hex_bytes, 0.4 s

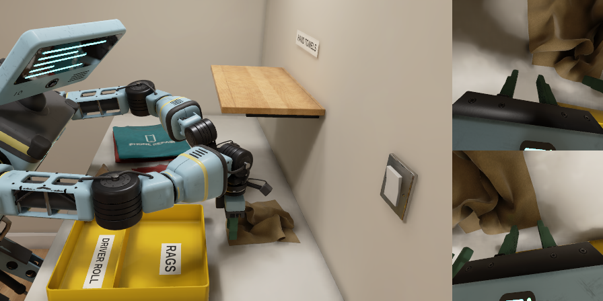R 50 631 923, 3 100 2, 10 2 -99, 39. L 12 617 1078, 29 96 4, 11 1 -99, 39. Base. Camera 661, 2 40 92, 100 -5 0

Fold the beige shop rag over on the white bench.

82180286C7F77F5800A49800800800800800800A5D800800800
